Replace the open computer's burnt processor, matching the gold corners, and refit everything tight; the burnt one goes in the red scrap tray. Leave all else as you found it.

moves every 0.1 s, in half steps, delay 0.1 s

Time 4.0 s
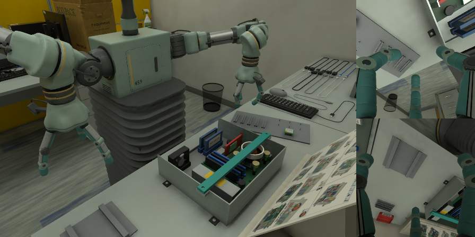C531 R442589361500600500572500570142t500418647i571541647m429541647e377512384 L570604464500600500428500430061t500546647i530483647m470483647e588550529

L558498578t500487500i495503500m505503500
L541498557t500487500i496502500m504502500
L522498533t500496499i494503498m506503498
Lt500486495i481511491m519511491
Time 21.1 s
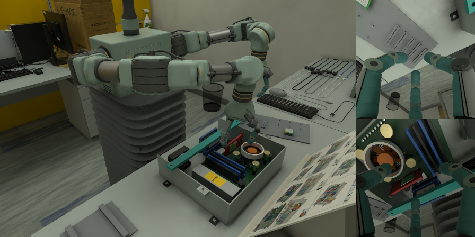C531 R552614412497600503404496528088t500448647i545526647m455526647e486547385 L581604478500600500428500430033t500525646i521487646m479487646e585551548

R569522491496458494500
R550536493498468495500
R536542495497476496500
R519540498
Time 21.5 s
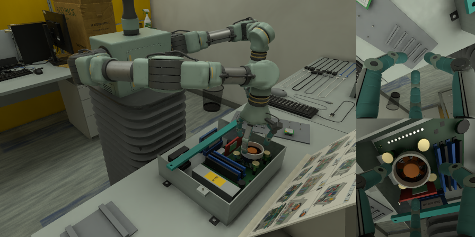C531 R564619411499600501400499504088t500448647i545526647m455526647e495550395 L581604478500600500428500430033t500525646i521487646m479487646e585551548

R507534499
R498522499
hold
hold
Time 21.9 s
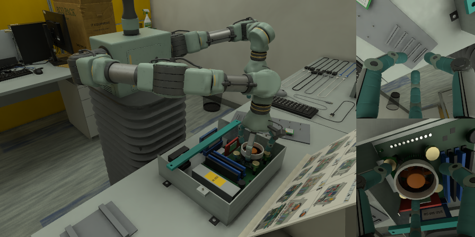C531 R566625410500600500400500500088t500448647i545526647m455526647e497555397 L581604478500600500428500430033t500525646i521487646m479487646e585551548

hold
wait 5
R493496501t500505500i496498500m504498500
hold
Rt500505500i496498500m504498500
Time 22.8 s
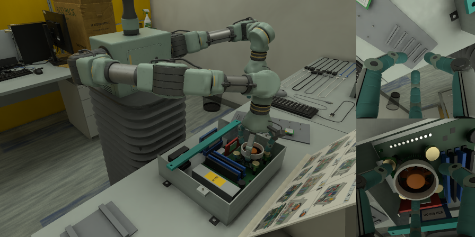C531 R566625410500600500400500500085t500450647i544525647m456525647e497555397 L581604478500600500428500430033t500525646i521487646m479487646e585551548

Rt500505500i496498500m504498500
Rt500505500i496498500m504497500
Rt500505500i496498500m504497500
Rt500505500i496497500m504497500
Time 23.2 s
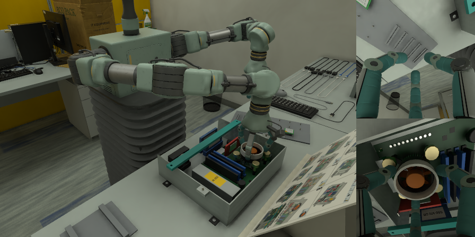C531 R566625410500600500400500500074t500456647i540523647m461523647e497555397 L581604478500600500428500430033t500525646i521487646m479487646e585551548

R496494500t500501500i499499500m501500500
R496476500t500507498i491495498m509495498
R493456497500498500500t500514497i483490496m517490496
R479444479500488500500t500519495i477487493m523487493
R462448458500476500500
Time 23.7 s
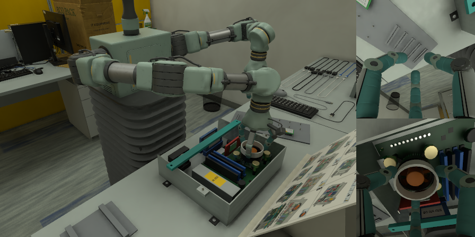C531 R565622410500600500400500500070t500458646i538522647m462522647e496553397 L581604478500600500428500430033t500525646i521487646m479487646e585551548

R449464436500464500500t500517496i479487494
R441482423500458500500
R437494417500456500500m521487494
R435498418500454500500 L497498496
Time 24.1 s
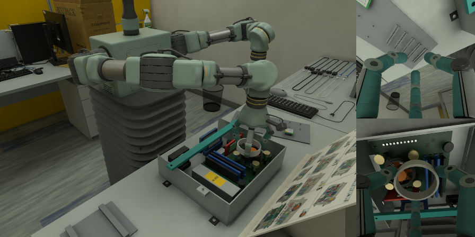C531 R559615401500600500402500482069t500458646i538522646m463522646e489547388 L581604478500600500428500430033t500525646i521487646m479487646e585551548

R437498419500454500500 L493500481500498500500
R437496419500454500500 L489502462500496500500
R437498419502454501500 L483506434500492500500
R435498418502456501500 L478510412500490500500
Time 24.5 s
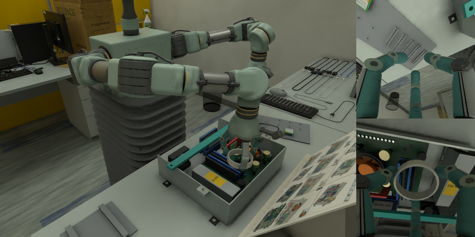C531 R548615387500600500410500456069t500458646i537522646m463521646e478545378 L580604475500600500429500430033t500525646i521487646m479487646e586551545

R438506422500458500500 L473514394498488499500
R444512427500462500500 L471514384498486499500
R461524451500472500500 L470516382498486499500
R477532474500484500500 L470516382500486500500
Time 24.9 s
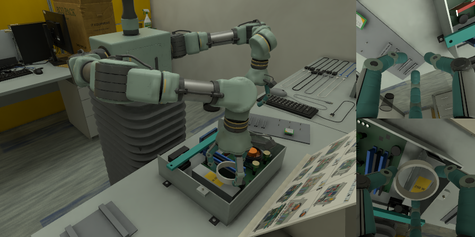C531 R538617373500600500424500435069t500458646i537522646m463521646e468545370 L576607458500600500434500425033t500525646i521487646m479487646e589551528

R490526493 L472516383500486500500
L472516383498486499500
R497502501 L471514384498486499500
L470514386498486499500
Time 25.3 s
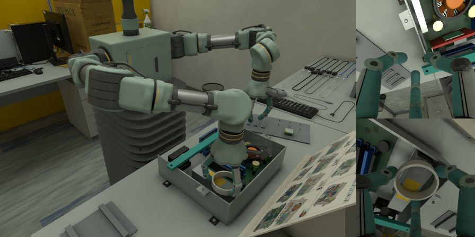C531 R535621369500600500429500429069t500458646i537522646m463521646e466548368 L572610440499600501440500420033t500525646i521487646m479487646e587553506

L470514391498488499500
L475512399498488499500
L480510420
L485506442500494500500
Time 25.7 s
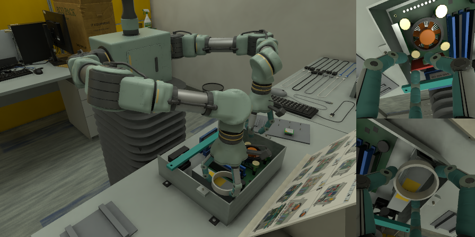C531 R535621369500600500429500429069t500458646i537522646m463521646e466548368 L568613420500600500446500416033t500525646i521487646m479487646e582555487

L490502469
hold
L498498499498498499500
hold
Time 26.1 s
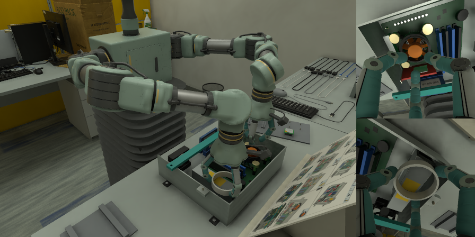C531 R535621369500600500429500429069t500458646i537522646m463521646e466548368 L565614410500600500449500414033t500525646i521487646m479487646e579555480

hold
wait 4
L498498504
hold
hold
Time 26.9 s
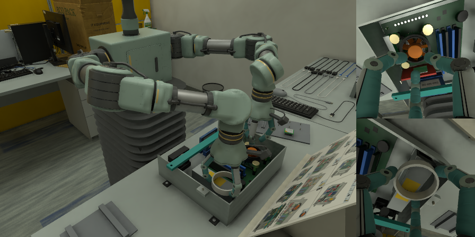C531 R535621369500600500429500429069t500458646i538522646m463521646e466548368 L566614410500600500450500413033t500525646i521487646m479487646e579555480

L499496502
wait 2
Rt500509499i489493498m511493498 L499512502
Rt500499500i500500501m501500500 L499530502
Rt500499500i501501500m499501500 L499546502
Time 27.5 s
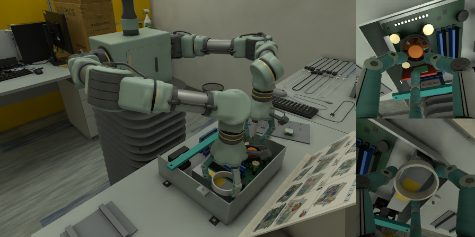C531 R535621369500600500429500429069t500458646i538522646m463521646e466548368 L566614410500600500450500413033t500525646i521487646m479487646e579556480

Rt500498500i502501500m498501500 L499550502
Rt500497500i503502500m497502500 L499546502
R497494501t500492500i507504500m493504500 L497538501
R494478499i506503500 L496524503
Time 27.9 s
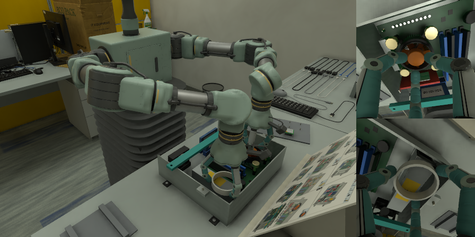C531 R535621369500600500429500429075t500455647i540523647m461523647e466548368 L566623410500600500450500413033t500525646i521487646m479487646e579561480

R486458498m496502500
R459446487
R432444476i500500499 Lm499500501
R405450466i499500500 Li501500501m498500501
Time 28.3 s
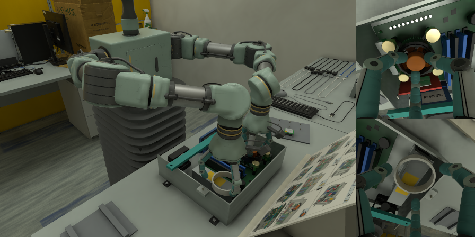C531 R533616368500600500429500429088t500448647i545526647m455526647e463544368 L566626411500600500450500413033t500525646i521488646m480488646e579563480

R391456459
R385460459
R383462458 Lm497499501
R385464459
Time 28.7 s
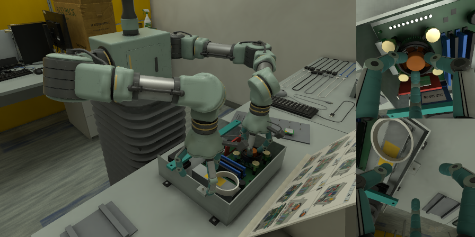C531 R516609362501600500429501429087t500448647i545526647m455526647e445538362 L566626411500600500450500413032t500525646i521488647m480488646e579563480

R385464459 Li502499500
R390466461 Lm496499501
R399468465
R420474473 Lt500500501
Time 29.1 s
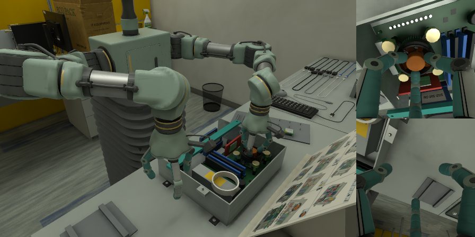C531 R496603354501600500429501429087t500448647i545526647m455526647e425535359 L566626411500600500450500413033t500525646i521488646m480488646e579563480

R442480482 Lm495499502
R469488492
R486492498
hold
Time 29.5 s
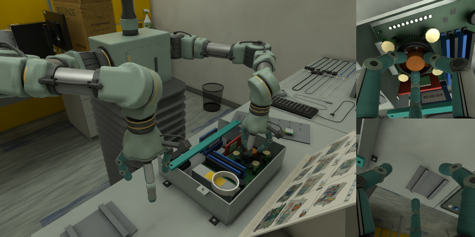C531 R484599350501600500429501429087t500448647i545526647m455526647e414534360 L566626410500600500450500413033t500524647i522487646m480488646e579563480

Lm494499502
Lt500501500i502499501
Lt500502500
hold
R503498504 Lm493499501
R505498504
Lt500502501
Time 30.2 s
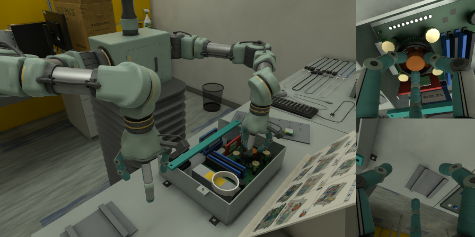C531 R484599350500600500429500429087t500448647i545526647m455526647e414534360 L566626410500600500450500413033t500525646i522488647m480488647e579563480

L499500502500500500500
R500496504
Lm493498502
hold
Lt500496500i497502500m501501501
Lt500495500i496503500m503502500
Lt500495500m504502500
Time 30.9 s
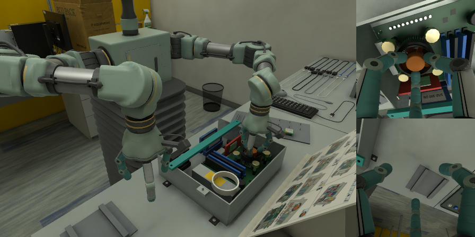C531 R484599350500600500429500429087t500448647i545526647m455526647e414534360 L566626410500600500450500413033t500524647i521487647m479488646e579563480

Lt500499500i499501500m501500500
L500498504t500488495i485509493m514508493
Lt500475486i470518479m529517480
Lt500465476i459524463m540523464
Lt500467478i461523466m538522468
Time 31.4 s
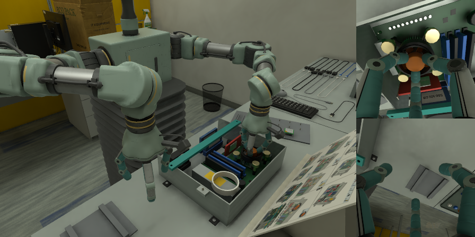C531 R484599350500600500429500429087t500448647i545526647m455526647e414534360 L566626410500600500450500413026t500520646i519489646m482490646e579563480

L500492504t500473483i466520474m532519476
L500478504t500473484
L500460504t500470481i463522470m535520472
L500442504t500466478i460523465m538522467
L500430509t500468479i461523467m538521469
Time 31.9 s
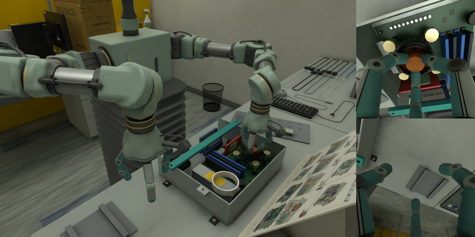C531 R485599350500600500429500429087t500448647i545526647m455526647e414534360 L566623410500600500450500413025t500520646i518489646m482490645e579562480

L505424518t500473484i467520474m532518476
L518424537t500476487i470518479m529516481
L532444568e525474560
L546470595
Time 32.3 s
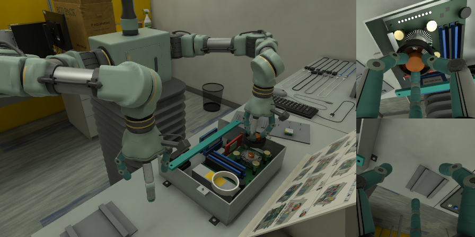C531 R484599350500600500429501429087t500448647i545526647m455526647e414534360 L567611414500600500450500413025t500520646i518489646m482490645e580554483

L553490612
L555496617
L555498617
L551508613
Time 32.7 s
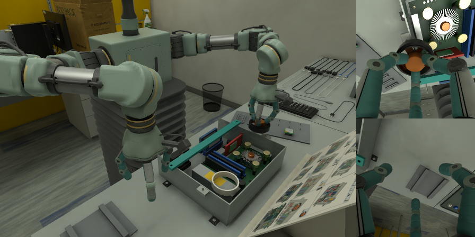C531 R484599350500600500429500429087t500448647i545526647m455526647e414534360 L576609432500600499450500413025t500520646i518489646m482490645e586552500

L549528603
L539556585
L524586556
L510606529
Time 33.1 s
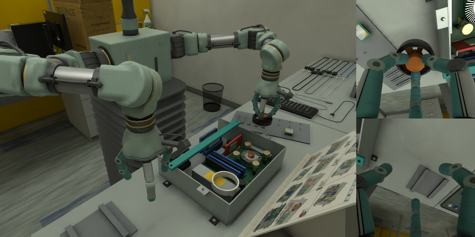C531 R484599350500600500429500429087t500448647i545526647m455526647e414534360 L585615449500600500450500413025t500520646i518489646m482490645e589555518

L504612511
L500600504
R497498501 L499576502501500498500t500475486i468520476m531517478
L497550501t500471483i465522471m534519474
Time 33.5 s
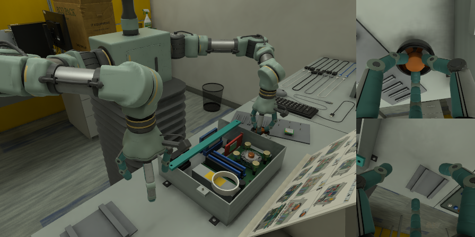C531 R485599350500600500429500429087t500448647i545526647m455526647e414534360 L586634451500600500450500413025t500520646i518489646m482490645e589565521

L497526501t500475486i469519477m530517479
Lt500476487i470519478m529516481
hold
hold
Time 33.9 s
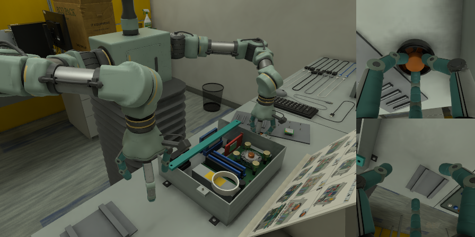C531 R484599350500600500429500429087t500448647i545526647m455526647e414534360 L586639451500600500450501413025t500520646i519489646m482489645e589569521

Lt500479489i473516482m526514484
Lt500491496i488507494m511506495
Lt500501500i500500501m499500500
Lt500502500i501499500m499499500
Lt500503500i502499500m498499500
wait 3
L499496502m499499500
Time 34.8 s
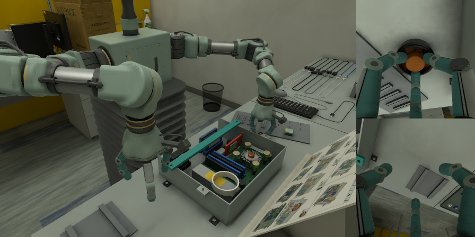C531 R484599350500600500429500429087t500448647i545526647m455526647e414534360 L586639451500600500450501413032t500523646i521488646m479488646e589569521

L499480502i501499500
L499460502
L497428501
L498402499500502500500t500501500
L490390489500518500500t500502500
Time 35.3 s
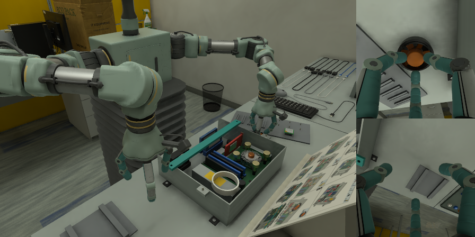C531 R484599350500600500429500429087t500448647i545526647m455526647e414534360 L586633451500600500450500413033t500524646i522487646m479488646e589566521

L477394474501540503500i501500500m499500500
L457422451503574504500t500501501m499500501
L440456430504604506500
L429484416504626506500
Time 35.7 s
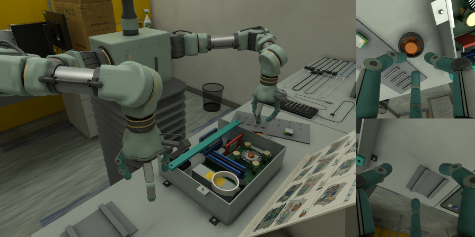C531 R484599350500600500429500429087t500448647i545526647m455526647e414534360 L582616447499600501433500426035t500526646i522487646m478487646e589555517

L426496409501636507500
L424498409500638509500
L423498410499638511500e466492389
L425498411498638513500
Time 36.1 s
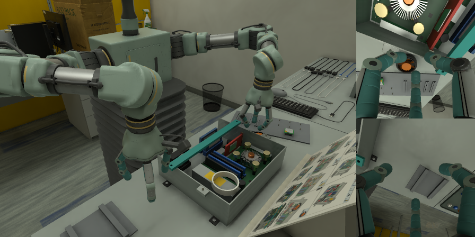C531 R484599350500600500429500429087t500448647i545526647m455526647e414534360 L570614432497600504400497494036t500526647i523487646m477487647e586550499

L425498411496636514500
L432514419497624512500
L441532432495606511500
L461546455497572507500
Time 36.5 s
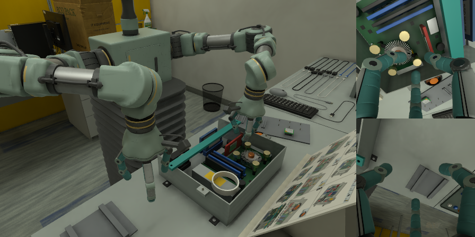C531 R484599350500600500429500429087t500448647i545526647m455526647e414534360 L557615416494600507427491567036t500526647i523487646m477487647e578548480

L481548480497538505500
L495534496
hold
L500504504498500499500
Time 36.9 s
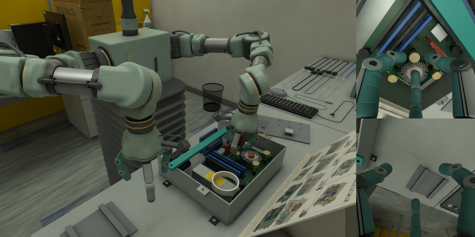C531 R484599350500600500429500429087t500448647i545526647m455526647e414534360 L552623410492599508452489587036t500526647i523487646m477487647e575552473

hold
hold
Lt500497500i498501500m503501500
Lt500495498i494503498m507503498
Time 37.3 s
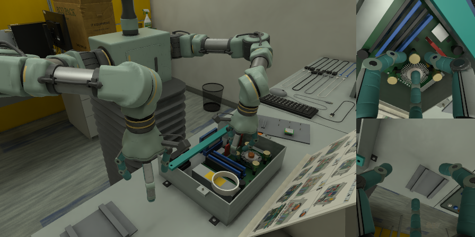C531 R484599350500600500429500429087t500448647i545526647m455526647e414534360 L552624410493599508452490587036t500526647i523487646m477487647e575553473

Lt500498500i499501500m502501500
Li499501500
hold
hold
hold
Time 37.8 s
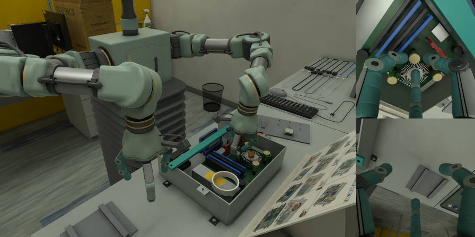C531 R484599350500600500429500429087t500448647i545526647m455526647e414534360 L552624410493599508452490587030t500523647i520488646m480489647e575553473

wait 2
L501508503
L501520503
L501530503
L501530503
L499520502
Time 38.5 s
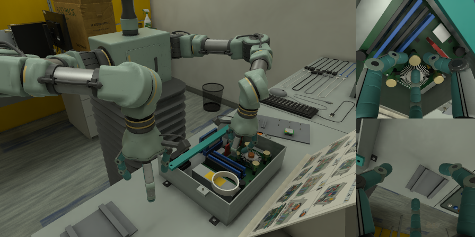C531 R484599350500600500429500429087t500448647i545526647m455526647e414534360 L553627410493599508452490587030t500523647i520488646m480489647e575555473

L498510504
hold
hold
hold
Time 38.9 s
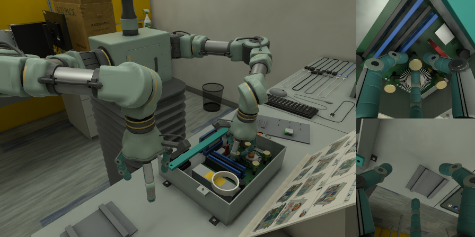C531 R484599350500600500429500429087t500448647i545526647m455526647e414534360 L552630410493599508452490587030t500523647i520488646m480489647e575557473

hold
hold
L501496503
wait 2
L501498503t500494500i496502501m505503500
hold
Lt500494500i496502500
Lt500499500i495503500m505503500
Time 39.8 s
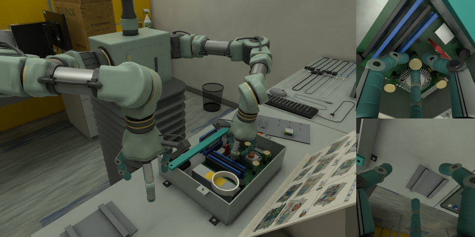C531 R484599350500600500429500429087t500448647i545526647m455526647e414534360 L553629410493599508452490587024t500519647i518490647m483490647e575557473

Lt500498499i498501499m501501499
Lt500493497i492505496m508504496
Lt500486494i485509491m515508491
Lt500482491i479512487m521512487
L501496503501482498500
L501496503504436495500m519512488
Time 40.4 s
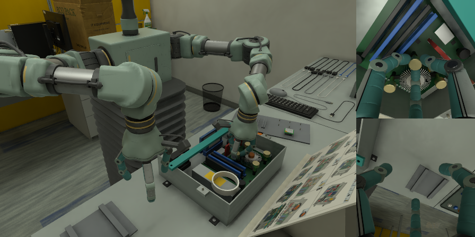C531 R484599350500600500429500429087t500448647i545526647m455526647e414534360 L553630410493599508452490587018t500517647i516491646m486492646e575557473

L501496503508392493500
L501496503509364491500
L501496503510356489500e502528501
L501496503510354489500
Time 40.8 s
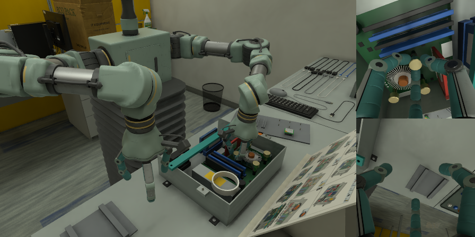C531 R484599350500600500429500429087t500448647i545526647m455526647e414534360 L553630410492599507410490543018t500517647i515491646m486492646e575558473

L501496503511354490500
L501496503511354490500
L501496503511352490500
L503496504512352488500
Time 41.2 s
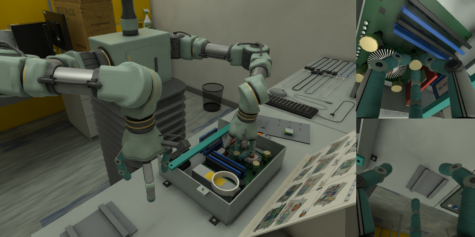C531 R484599350500600500429500429087t500448647i545526647m455526647e414534360 L553630410492599507409496458018t500517646i515491646m485492647e576563474

L503496504512354488500e496532498
L503496504512354488500i481512489m521512487
L503496504511354490500
L502496505511352490500
